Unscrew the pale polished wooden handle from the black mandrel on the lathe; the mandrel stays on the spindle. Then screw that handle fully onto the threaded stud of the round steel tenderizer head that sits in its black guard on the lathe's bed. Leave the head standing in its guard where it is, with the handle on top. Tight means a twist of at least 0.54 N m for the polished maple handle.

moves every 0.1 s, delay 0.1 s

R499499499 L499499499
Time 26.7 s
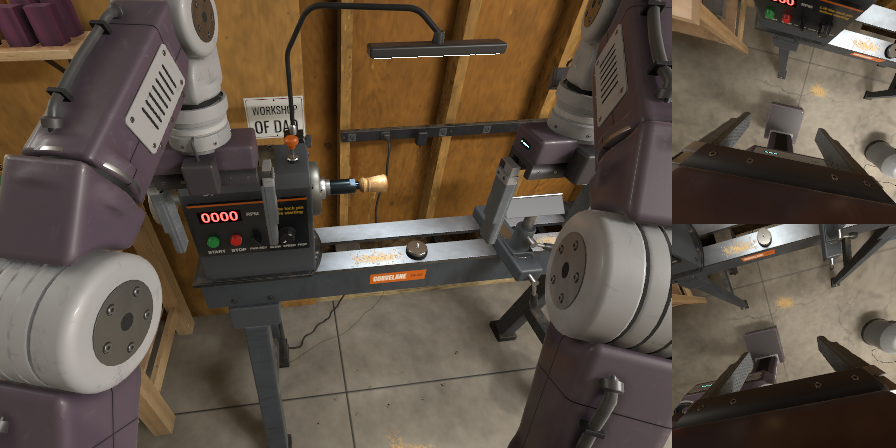C540 R563583338500600500599500512110e547547285 L460585336500600500599500512110e451551282

R499502499 L499502499e500502500
R499508499e500508500 L499508499e500508499
R500515498e500516499 L500516498e500515499
R500522498e499520498 L500523498e500519497
R499526499e499520496 L500526499e499519495
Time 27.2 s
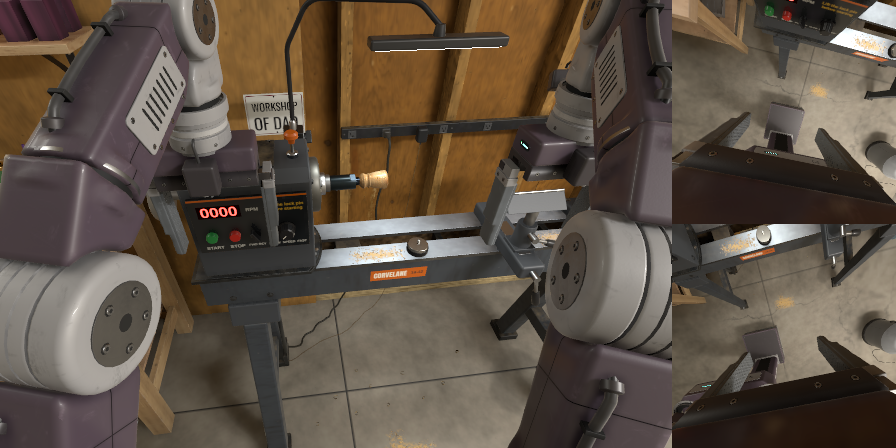C540 R563584338500600500599500512110e547546285 L460586336500600500599500512110e451549282

R499523499e499520498 L499523499e499520497
R499520498e500521499 L499520499e500521499
R500519499e500521500 L499519499e500521500
R500520499e500520500 L500520499e500520499
R500519499e500520500 L500519499e500520500
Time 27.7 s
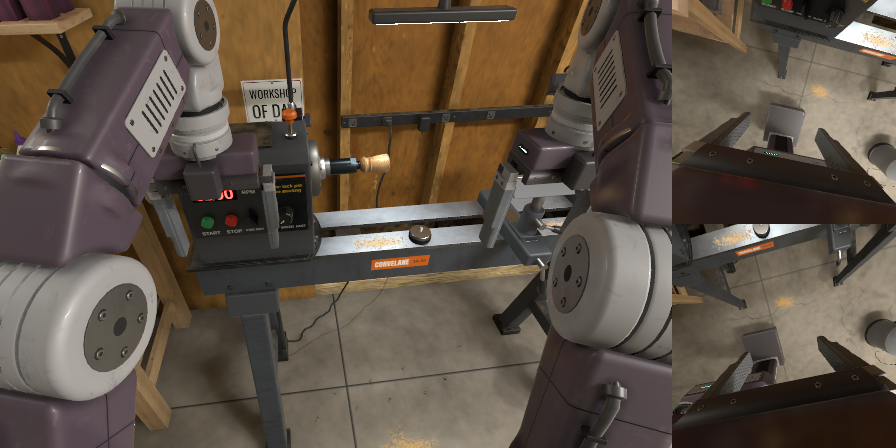C540 R563585338500600500599500512110e546547284 L460587336500600500599500512110e451550281

R499516499e500521502 L499516498e500522502
R499509499e501520505 L499510498e501521506
hold
hold
hold
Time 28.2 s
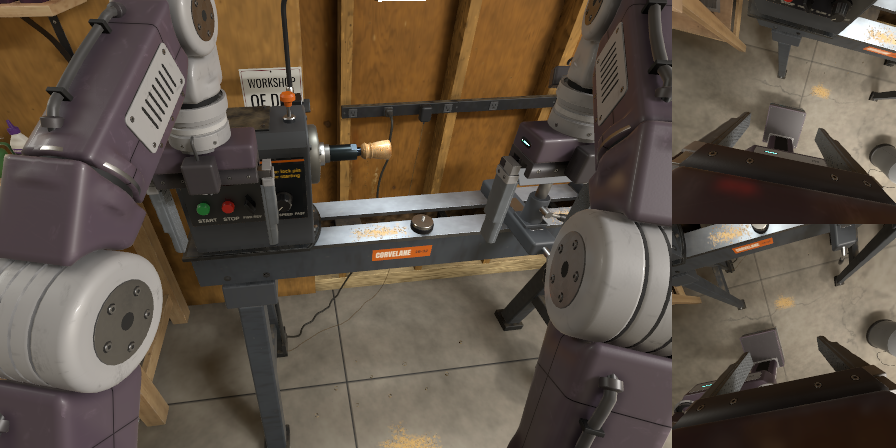C540 R563583338500600500599500512110e547547286 L460585335500600500599500512110e452551282

hold
hold
R499509506504501498472 L493501504504498501460
R497519514508502497500 L487503510509496502460
R495529523514502496500 L479505515514495503460
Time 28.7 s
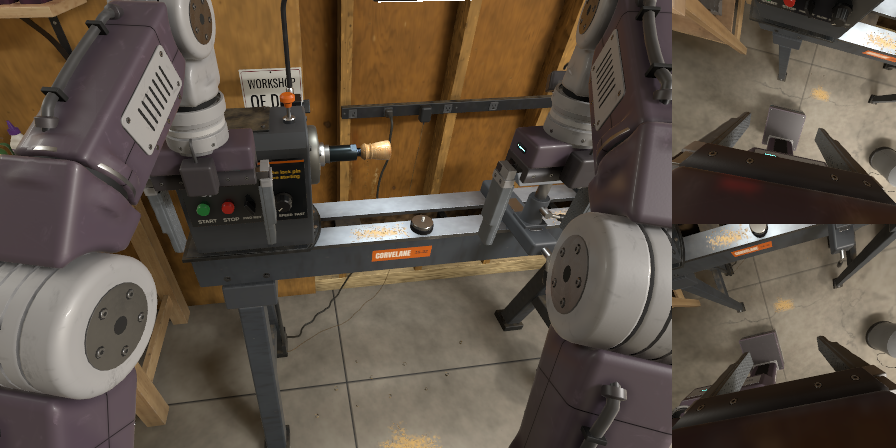C540 R563587341502600505599497511099e545546282 L458586338499600506599501515087e450549279

R494535532519503495500 L474506519519495505469
R494538537522503495500 L471506522521495506500
R494538539522502495500 L470506523522496506500
R494536541522502497500 L470505524522497506500
R493535542521501499500 L470505525522498507500
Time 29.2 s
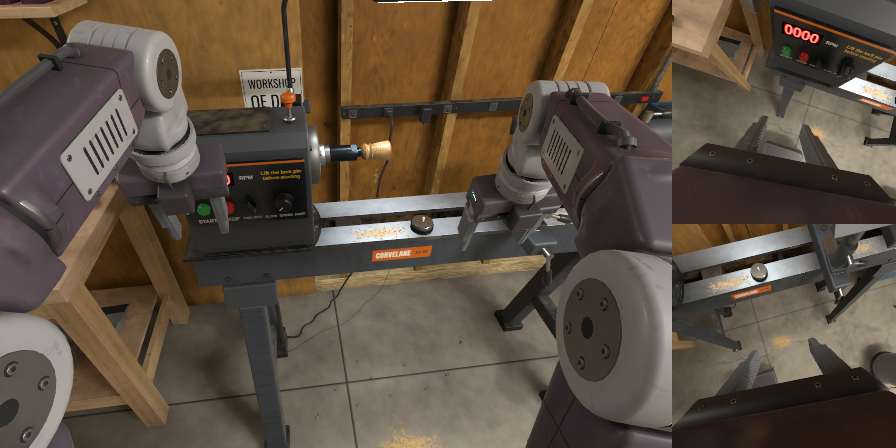C540 R560607360511592538599487503082e541543272 L444589350488591539597503523056e447543262

R493534543520501500500 L469505525522499507500
R492533543520501500500 L468505525522500507500
R492531544519501501500 L467505525522501508500
R492530544519501503500 L466505526522501508500
R492530545519500504500 L465505527522502507500
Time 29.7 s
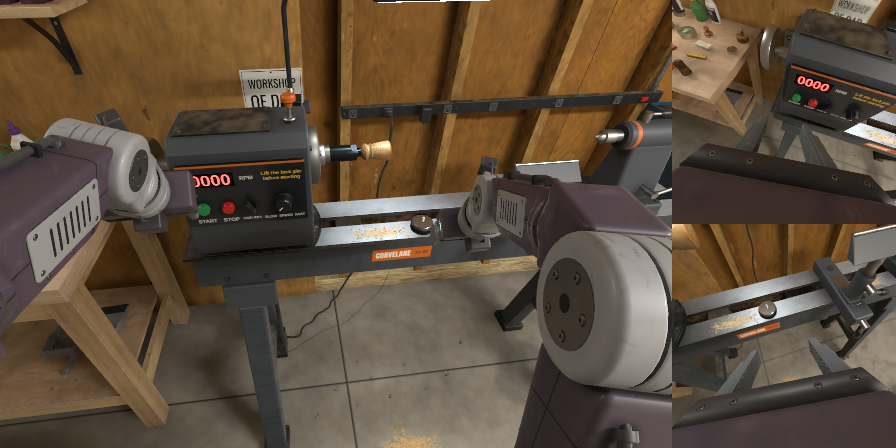C540 R557624383511574566599488497082e542545282 L427592363478568570597506525056e446542252

R492528543518500504500 L466505526521503506500
R493519532513500503500 L475504518515503504500
R495511519508500502500 L484501510510502502500
R497506511506500502500 L486498506507500502500
R498505509505500502500 L489500505506501501500
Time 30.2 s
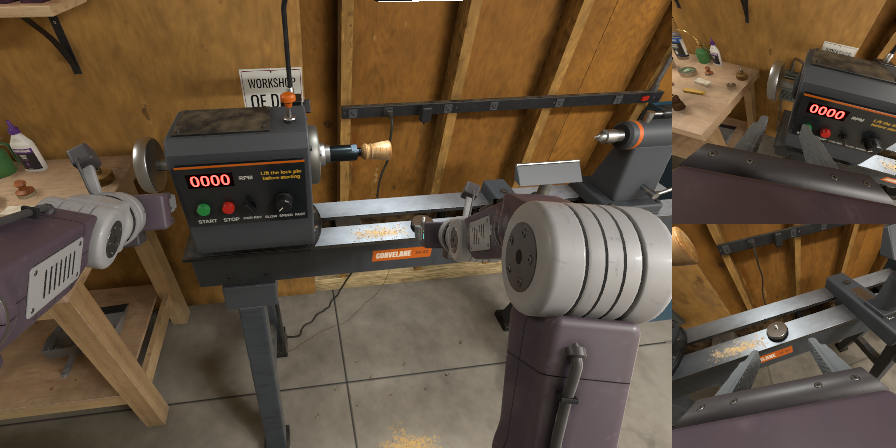C540 R554634398508560579600494495082e543551295 L415594372478547585597506522056e445542255

R498506510505500501500 L493502505505502500500
R498506511505500501500 L492502506505502500500
R497506511505499501500 L490500506505502500500
R497506511505499501500 L488500507506502501500
R497508514507500502500 L481502513511503501500
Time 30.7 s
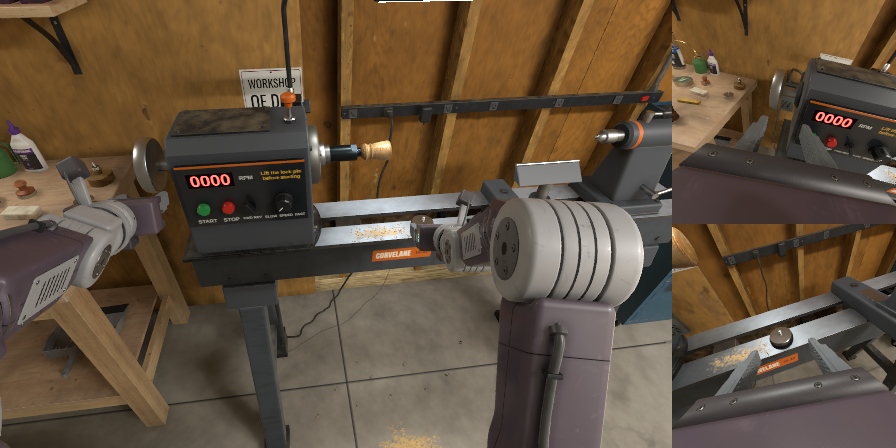C540 R553637404506554584600497495082e544556302 L411596376480539590598504520056e443543259

R497510517508500503500 L472504520516505500500
R497507513506500502500 L472504519516505499500
L479502514513505499500
R500498499 L489500506508503500500
hold
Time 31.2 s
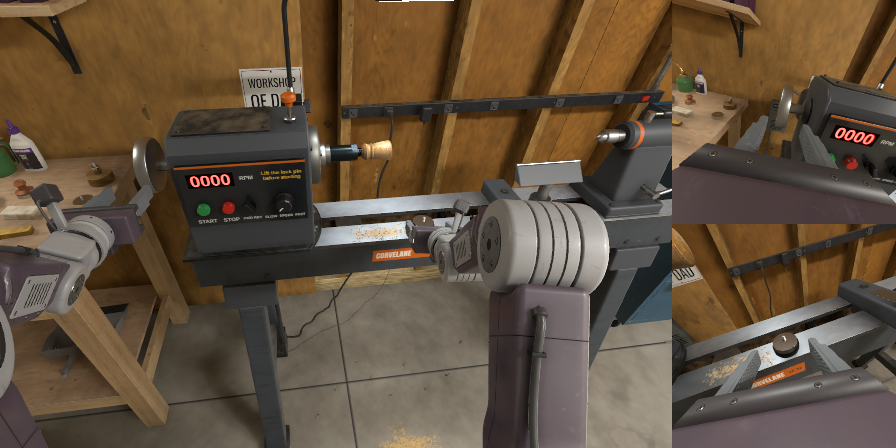C540 R552640409505547588600500495082e545560307 L400598384488517598599500512056e433547272

L501498498
hold
R500500500
R500502504501500500496
R501507511503500500500
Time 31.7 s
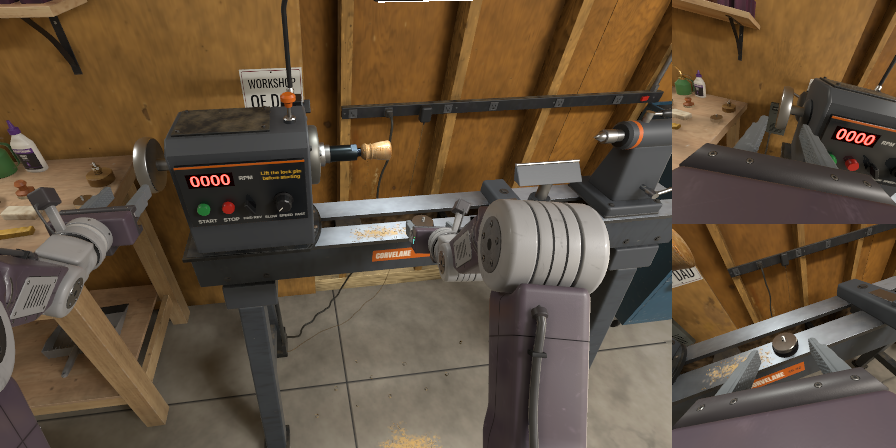C540 R552641410505546588600500495082e544561308 L400597384488517598599500512056e433548273

R502511517505500500500
R502511520507500500500
R502510521507500500500
R502508521507500499500
R501506519507500499500
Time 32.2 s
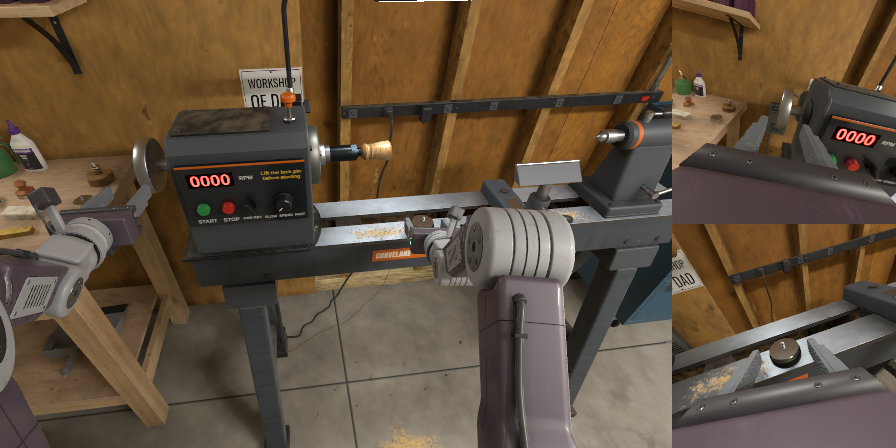C540 R553647422505536593600500495078e545571318 L400597384488517598599500512056e433548272

R500504515506500500500
R500502510504500500500
hold
R500499500501500500500
hold
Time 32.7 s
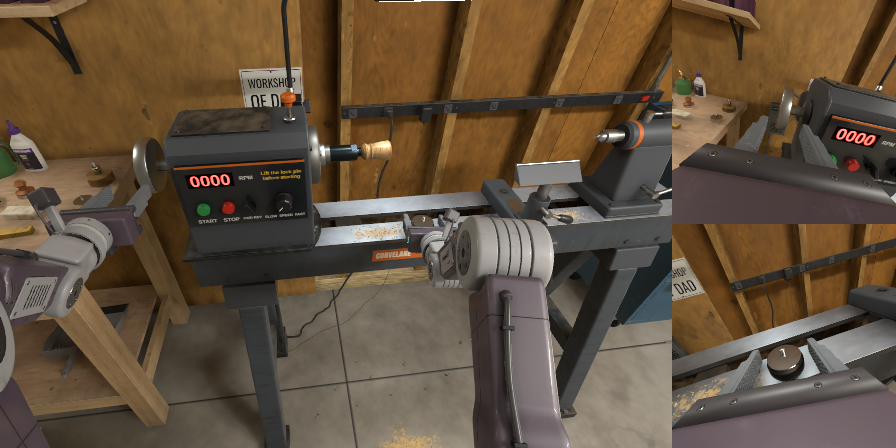C540 R553648425505531595600500495078e546577321 L400597384488517598599500512056e433547272

R500499499500500500460
R500500499500500500460
R500499499500500500460
R500499499500500500460
R501499499500500500490
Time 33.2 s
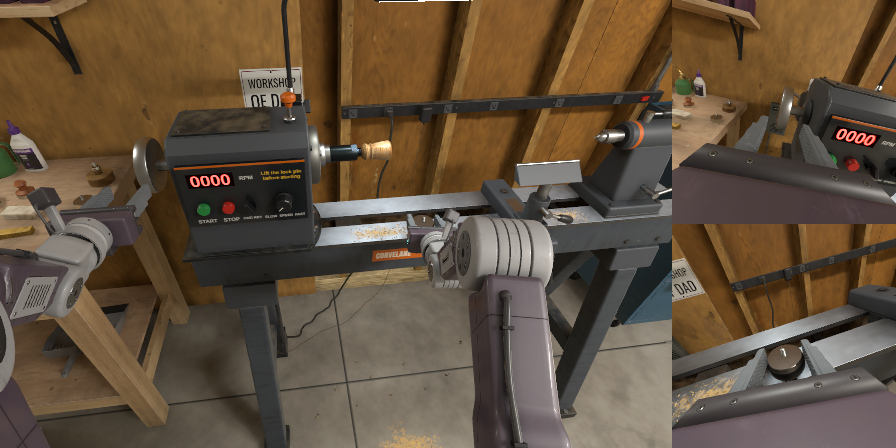C540 R553648425505531595600500495058e546577321 L400597384488517598599500512056e433548272

R501499499500500500490
R500499499500500500490
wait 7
R500498499
hold
hold
R497498497
R493498495
R487498492
R483498490
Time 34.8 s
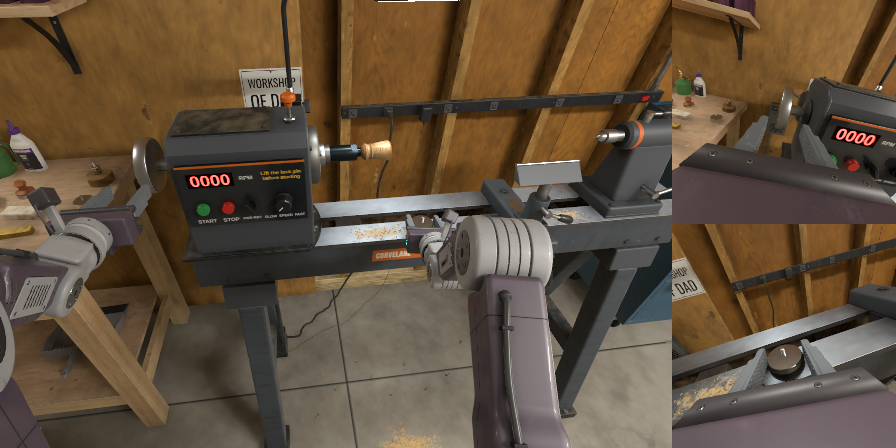C540 R551648424505532595600500495058e544576321 L400597384488517598599500512056e433547272

R481498490
R482498491
R487498493
R493498495
hold
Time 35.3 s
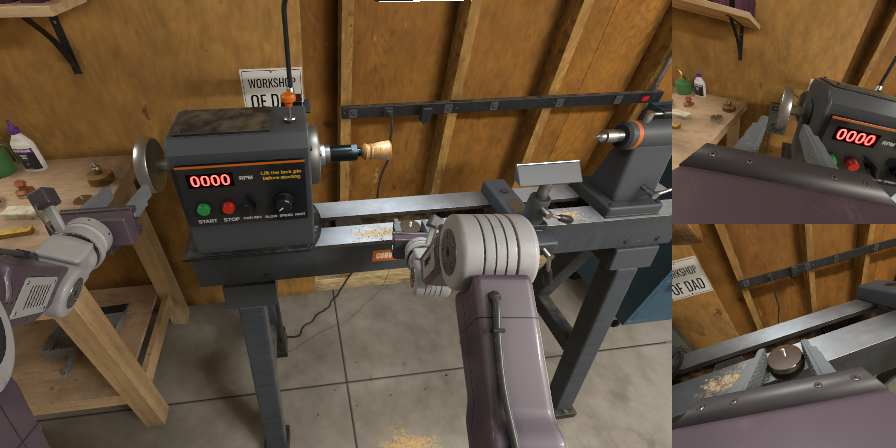C540 R543648420505532595600500495058e539574319 L400597384488517598599500512056e433547272

hold
R500498499
hold
hold
R500498499501500500518
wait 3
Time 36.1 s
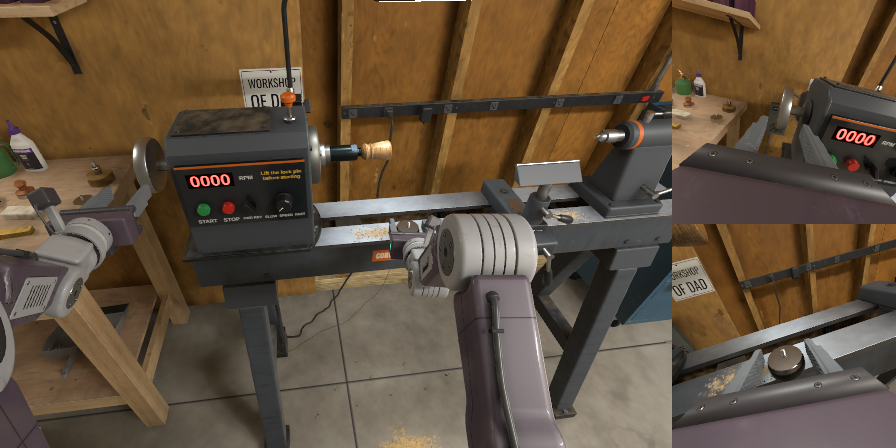C540 R542648420505531595600500495076e539574320 L400597384488517598599500512056e433547272

R500498495
R500495487
R499490478
R499486470
R497481475500501506494
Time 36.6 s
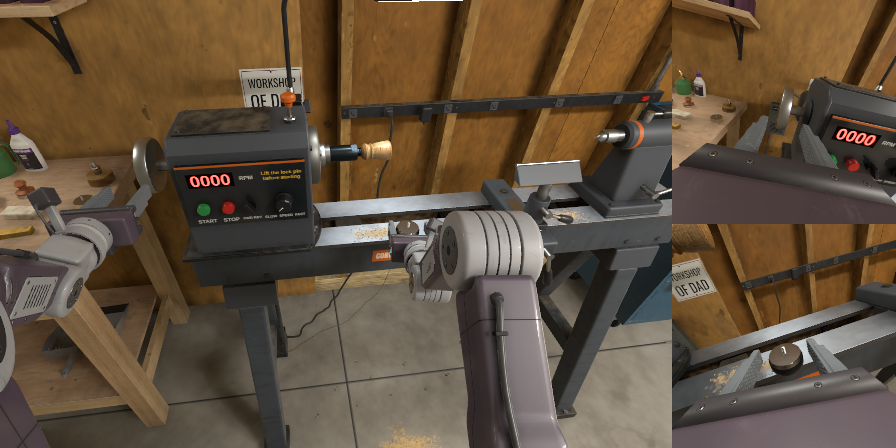C540 R542644412505531595600500495076e539568315 L400597384488517598599500512056e433548272

R494477490501502517500
R492474502501503525500
R491473506501504528500
R491473506501504528500
R491472506502504528500
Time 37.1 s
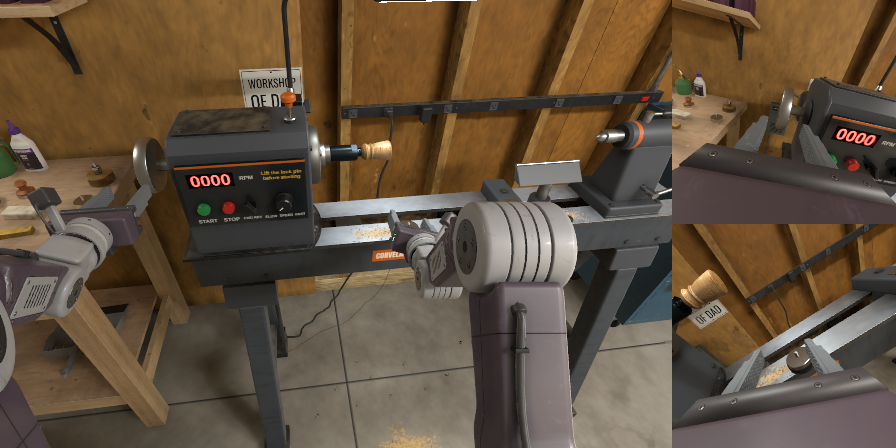C540 R538632411498530595591540489070e539560308 L400597384488517598599500512056e433548272

R492472505502504528500
R491472505502503528500
R491472506502503528500
R492472506501504528500
R492472506501504528500
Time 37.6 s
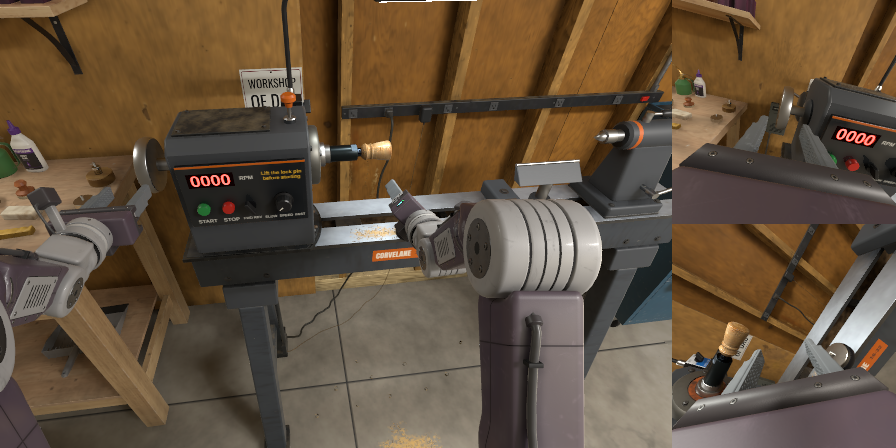C540 R534619415491525597563576486070e539556303 L400597384488517598599500512056e433548273

R491472505502504528500
R491472505502504528500
R492472506502504528500
R494475505502503525500
R495480503502502519500
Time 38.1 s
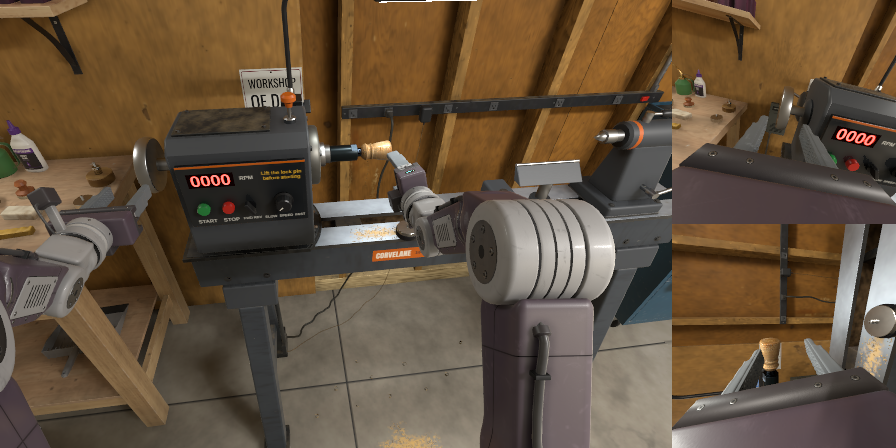C540 R529605418488517598517597485070e538554301 L400597384488517598599500512056e433548273

R497486502501501512500
hold
R500498499
hold
hold
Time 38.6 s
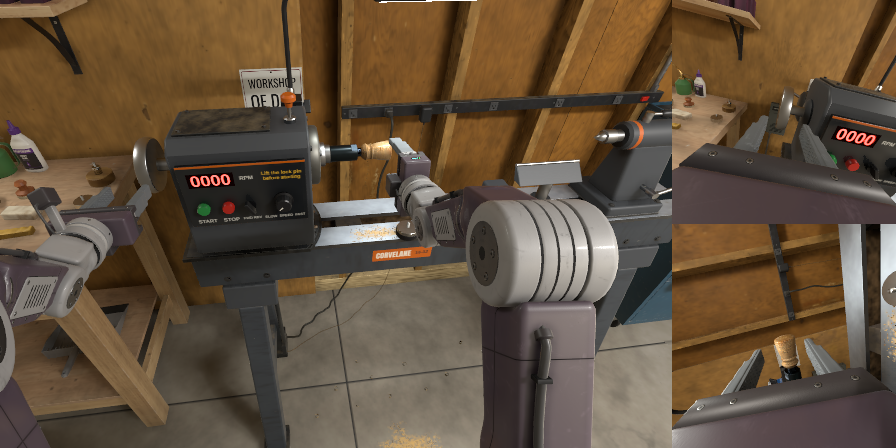C540 R528600419487514598502599486070e538554300 L400597384488517598599500512056e433548273

R500501505500500500492 L500500506500500500495
R499502513 L499501513
R498505522 L498503523
R497505527 L497505529
R496505529 L497505531
R496504529501501501500 L497504530
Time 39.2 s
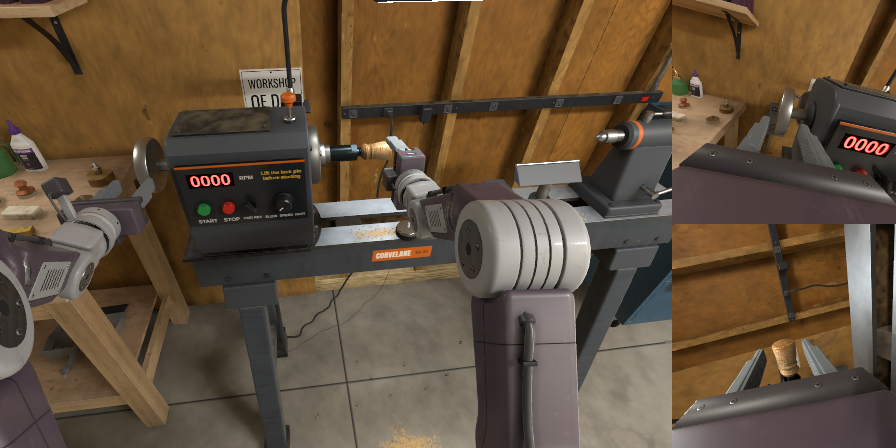C540 R527603429487514598502599486062e538561309 L399599395488518598599500512051e430552282

R497503529 L498503524
R497503529 L498502517500499500460
R497503529 L499500508500499500460
R497503528 L500499502500500500460
R498502523 L501499499501500500472
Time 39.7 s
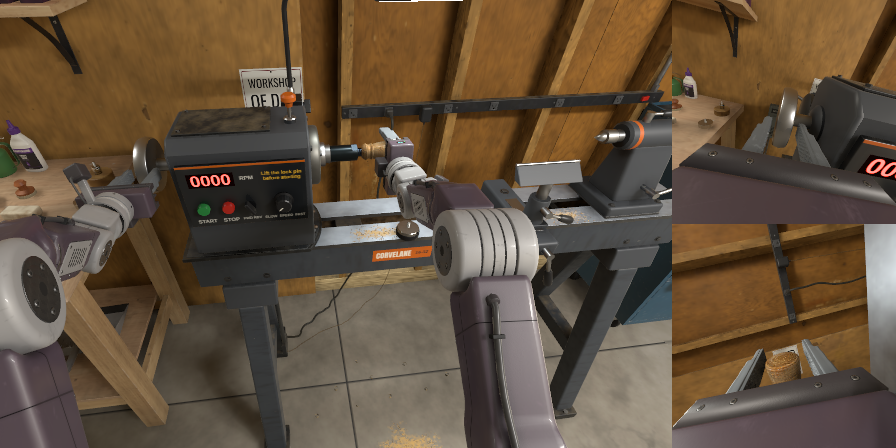C540 R525605447488514598501599486062e536574320 L398601405487518598599500513027e429556287

R499501516
R500500507 L502501499505501501500
R500500502500500500492 L502502499509501501500
R499499505 L501502499
R499500509 L501500499502501500500
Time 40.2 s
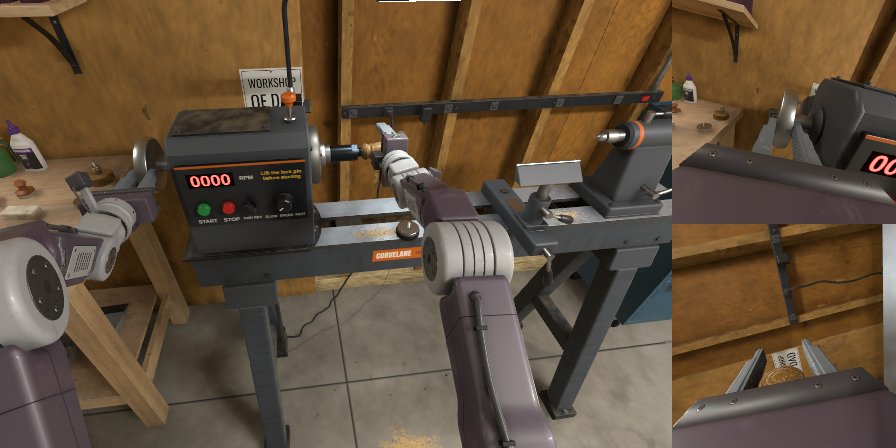C540 R524606453488514598501599486054e536581324 L398602405487509599599500513028e428558290

R500500506
R501500503
hold
R500500502500500500460 L502499499500500500500
R500500502500499500460
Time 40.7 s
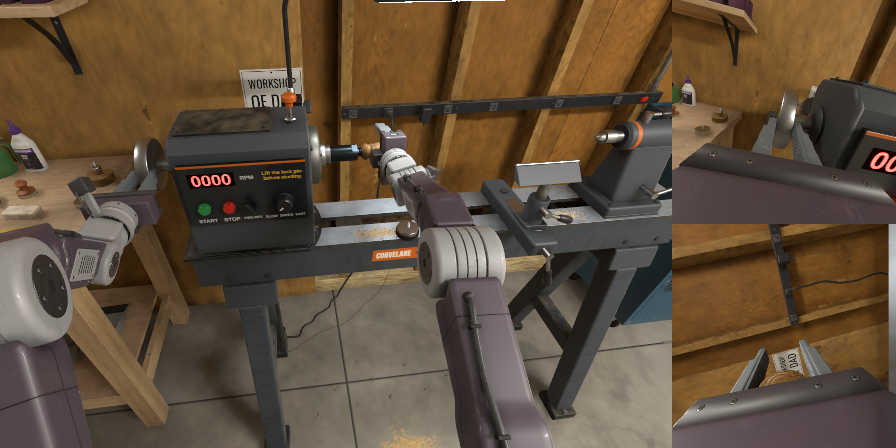C540 R524606455489513598501599487044e536584326 L398602406487509599599500513028e428559291

R500501502499499500490
R500501502499500500490
R500501502500500500490
L501500499
hold
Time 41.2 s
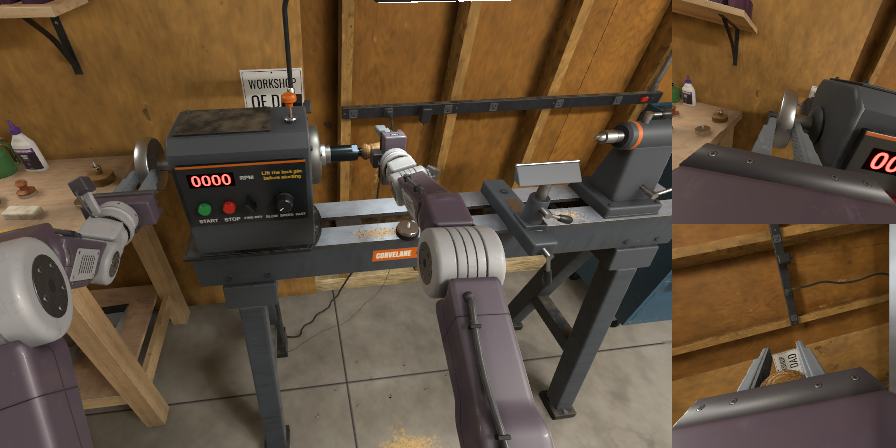C540 R524606455489513598502599487043e536583326 L398602405487509599599500513028e428559291

hold
R499501505499499500500 L502497500493501499500
R499501507 L502495500488500498500
R499500508 L501495500491500499500
hold
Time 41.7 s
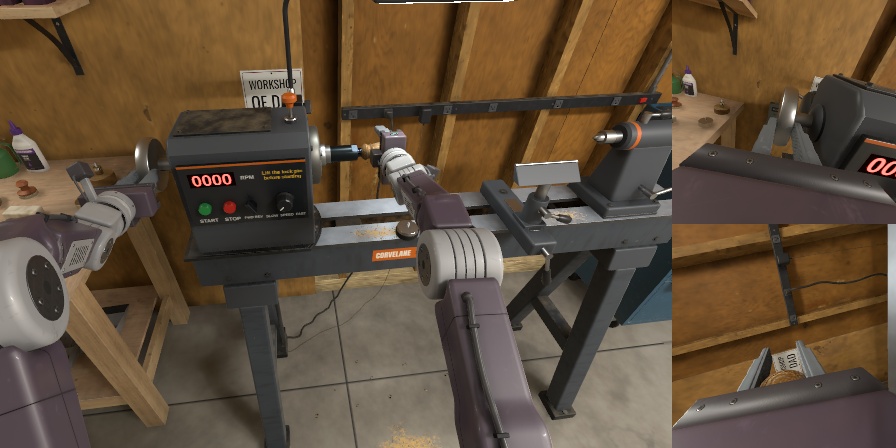C540 R525606456489514598502599486043e536585328 L398602406488522597599500513028e430557290

R502503504499500500500 L502501504500500500500
R502503503
hold
R500503504 L501501504
R500503504500499500500
L501501504499500500500
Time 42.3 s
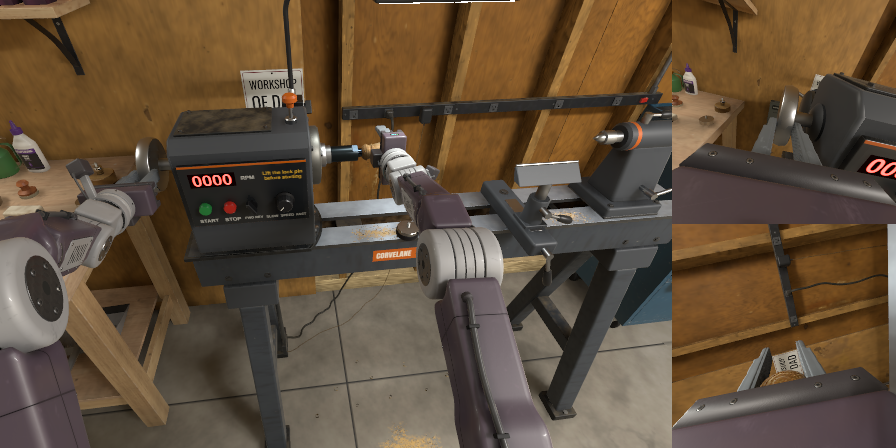C540 R525606456490514599502599486043e536584327 L398602406488522597599500512028e429557290

R501503505 L503500505494500499500
R501503507 L503498506489501498500
R499502510504499501500 L502496506490500499500
R499499514512499502500 L501496506494499500500
R499493516520499503500 L501495507
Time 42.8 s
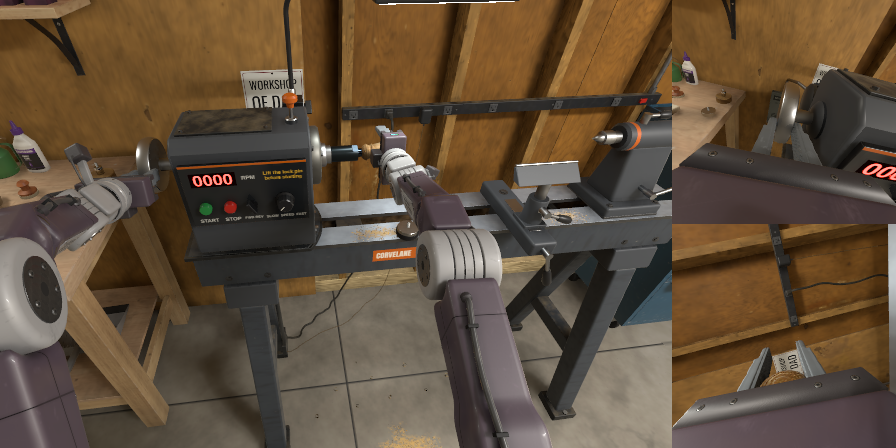C540 R525604457489508599501600492043e536586329 L398602406488536593599500513028e430556290

R501486515527500503500 L502493508500500500500
R502482510531500504500 L502491509
R502480505533501504500 L501490509501501500500
R502484500527501503500
R504490497516501501500 L501491509
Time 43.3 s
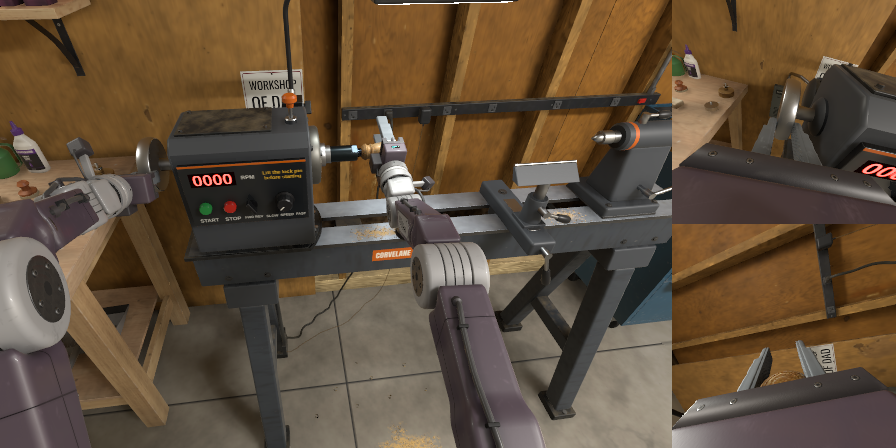C540 R524596456489468594495595531043e535600333 L398602406488539591599500513028e430556290

R503495497
hold
L500503505500500500500
L501503505
hold
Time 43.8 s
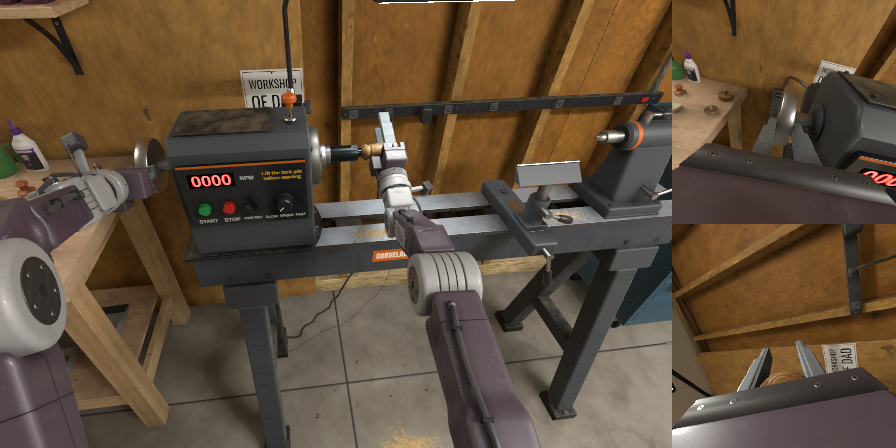C540 R525594453490459591494591540043e535601332 L398600406488537592599500513027e430555287

hold
R503503495499501499511
R503506491497501499500
R504513484489500498500 L503505504503501500500
R504519477482500497500 L503507503506501500500
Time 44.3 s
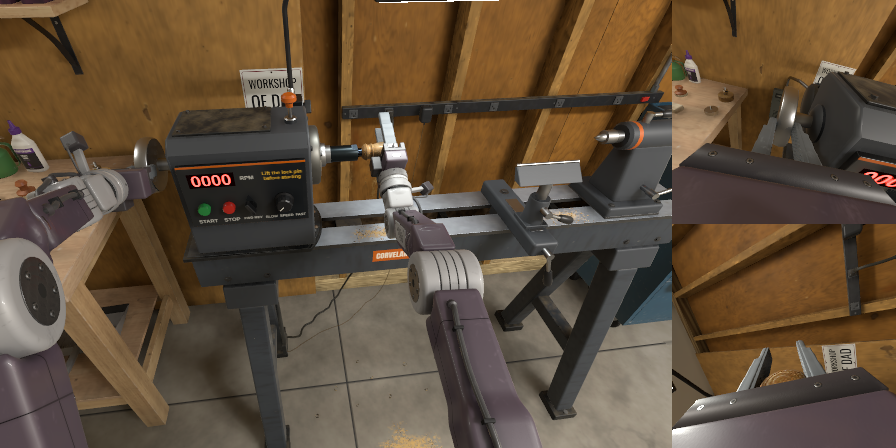C540 R525596450490465593495594535054e535593330 L398599406488535593599500513028e430555287

R504517474479500497500 L504508503508502500500
R504515473478500497496 L503509503508501501500
R505508471481500498500 L503509503506501501500
R504501475486500498500 L503508503504501501500
R501499500492500499500 L502507503502501500500
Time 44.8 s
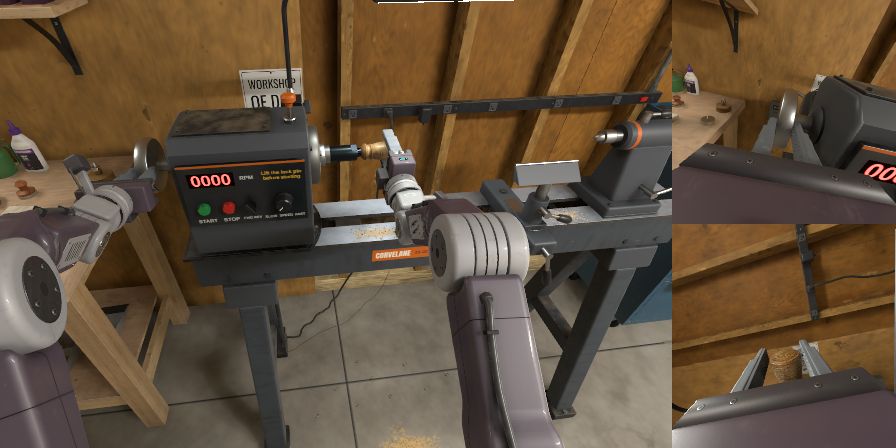C540 R527602436489497599499600503050e537568316 L398601406487520597599500513027e429556289

R497498527
R495498541499500500500
R495499541
R497503525
R499508506
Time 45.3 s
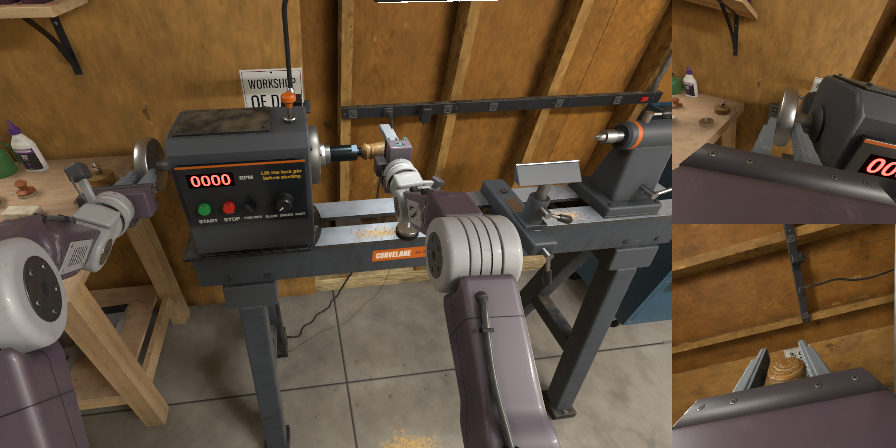C540 R525602451489500599500600500050e536580324 L398601405487519597599500513027e429557289

R502508484
R505504468
R506503459
R506502461
R504498476
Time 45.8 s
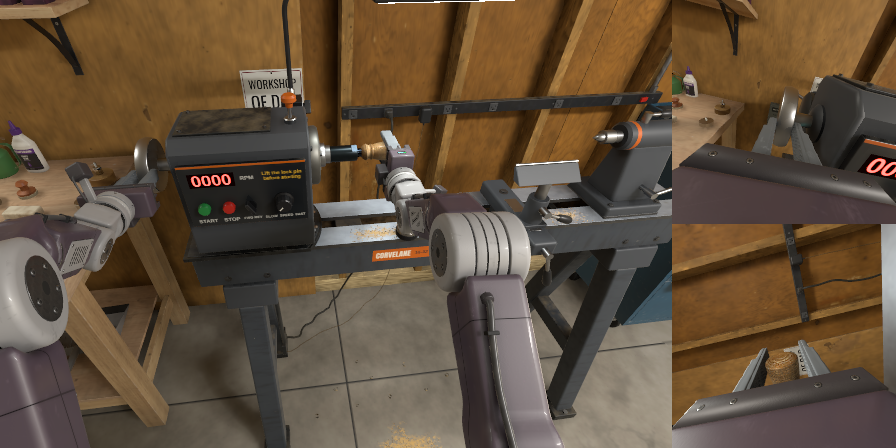C540 R527604438489500599500600500050e537568317 L398601406487519597599500513027e429557290

R503493494
R500494517
R497497535
R495498543
R495499540
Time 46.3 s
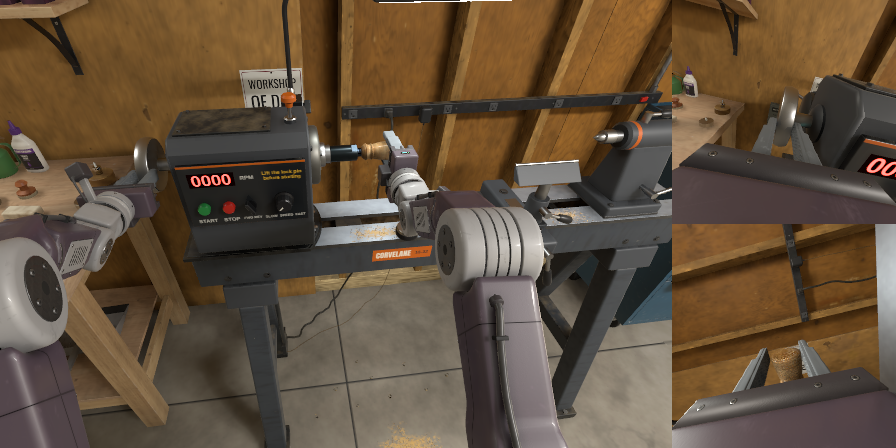C540 R526602445489501599500600499051e537574320 L398601405487519597599500513027e429557289

R497503525
R499508507
R502508484
R504504467
R506503459
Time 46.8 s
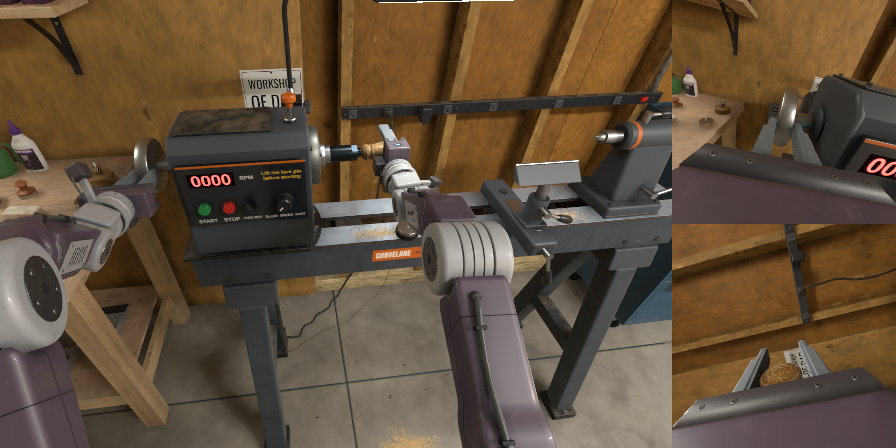C540 R526604445489500599500600500050e536574321 L398602406487519597599500513027e429557289

R506502461
R505498475
R502493494
R499494518
R496498535
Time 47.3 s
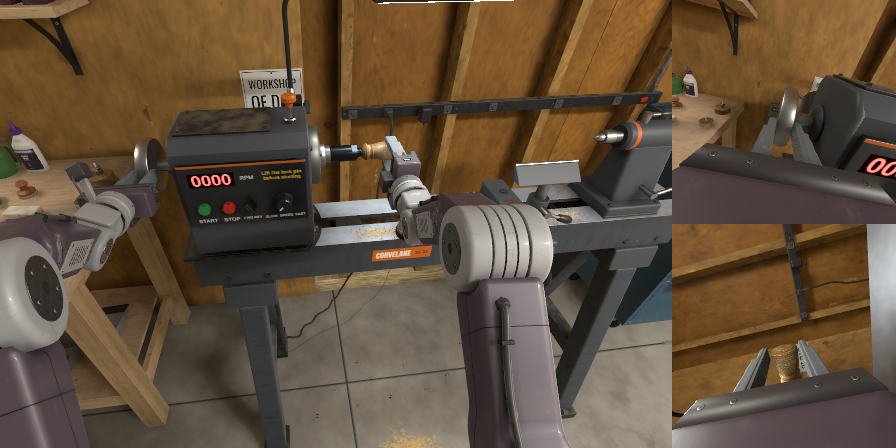C540 R527602436489501599500600499051e537567316 L398601406487519597599500513027e429557289

R495498542
R496499540
R498503525
R500508506
R502508484
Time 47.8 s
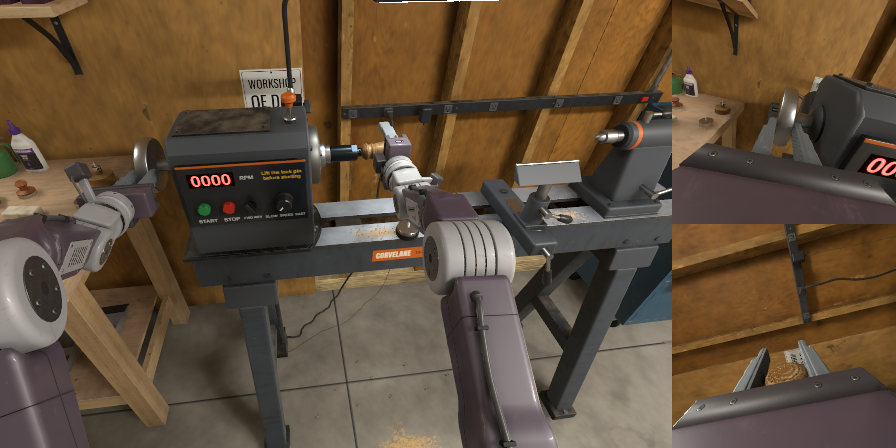C540 R526603451489500599500600500050e536580324 L398602405487519597599500513027e429557289

R504504468
R506503459
R506503460
R505498476
R502493495
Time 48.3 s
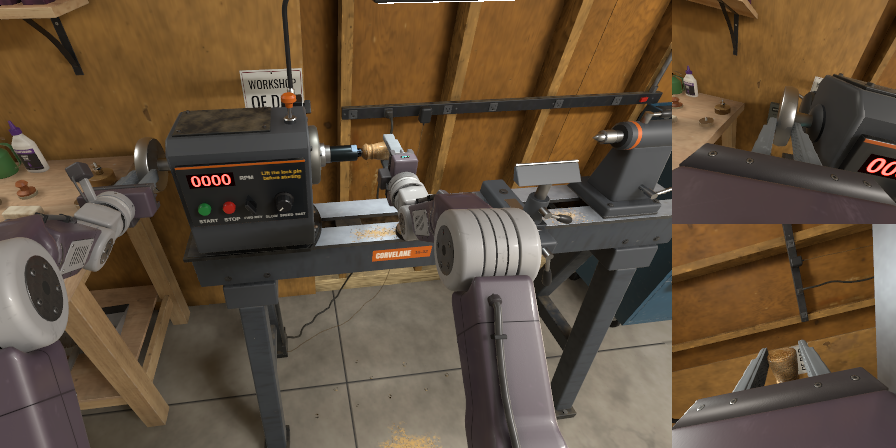C540 R528603434489500599500600500050e537566315 L398602406487519597599500513027e429557290

R499494518 L501502504499500500500
R496497534
R495498542
R495499540 L502502504
R497503525
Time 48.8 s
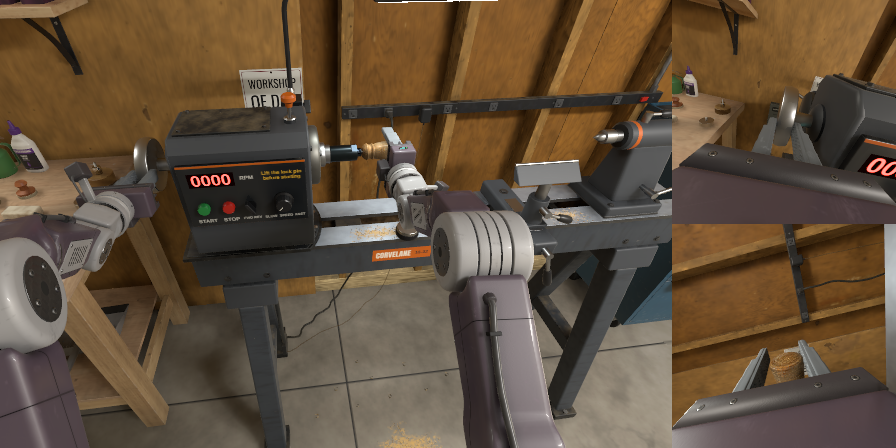C540 R526602449489501599500600499050e536577323 L398602405487520597599500513027e429556288

R500508506
R503508484
R505504468
R506503459
R506502460
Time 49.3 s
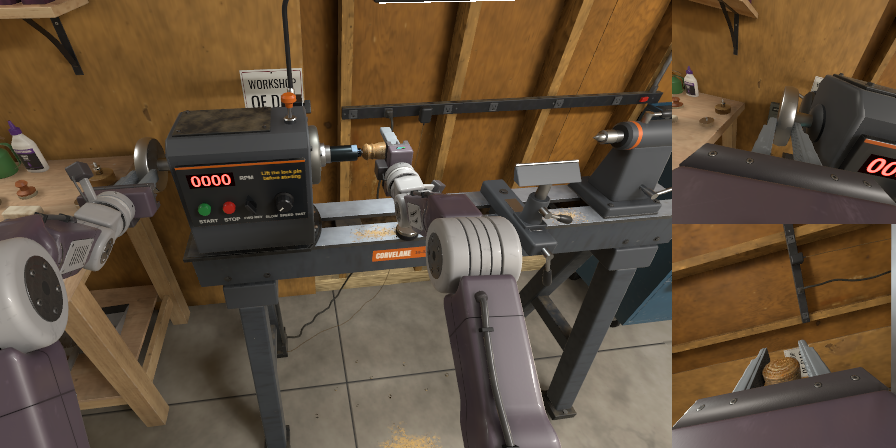C540 R527604443489500599500600500050e537571319 L398602406487520597599500513027e429557289

R505498475
R503493495
R499494518
R496497534
R495498542
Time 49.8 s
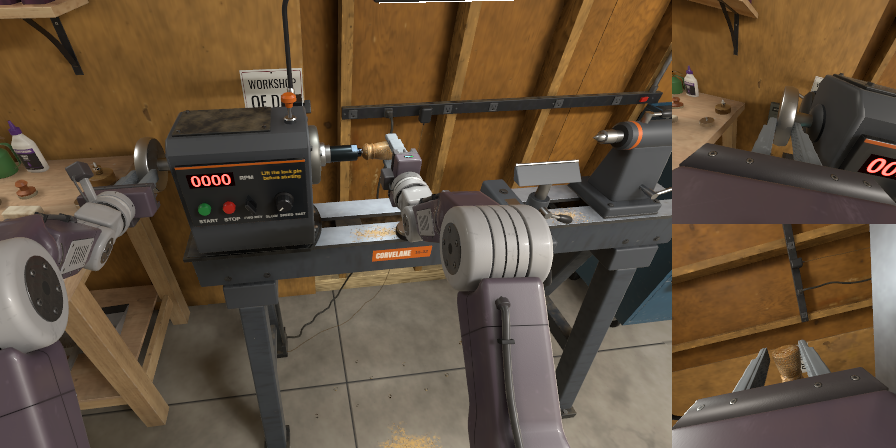C540 R528602438489501599500600499050e537570318 L398602405487520597599500513027e429557289

R496499540
R498503525
R500508506
R502508484
R505504467
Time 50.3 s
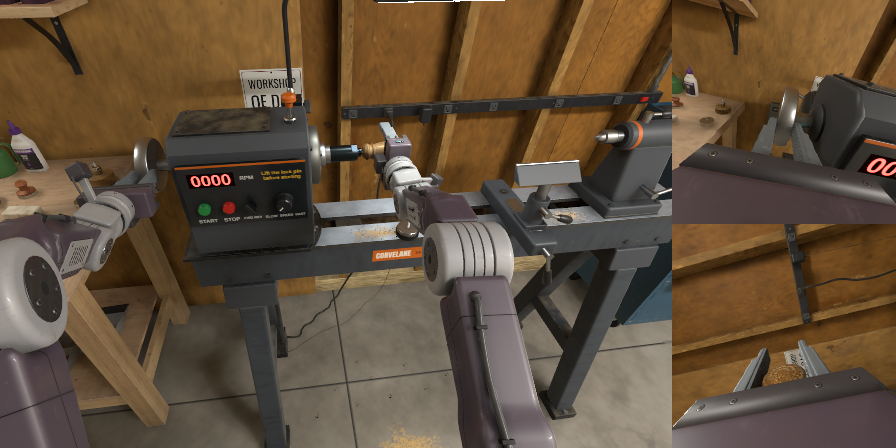C540 R526604449489500599500600500050e537578323 L398602405487520597599500513027e429557289

R506503459
R506503461
R504501475
R502498491
hold
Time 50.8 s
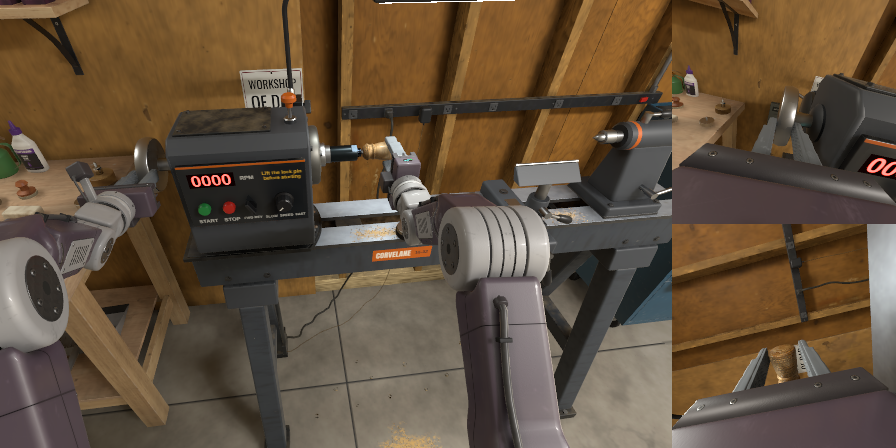C540 R528603434489500599500600500050e538566315 L398602406487520597599500513027e429557289

R501499501
hold
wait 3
R501501501
R501502502
hold
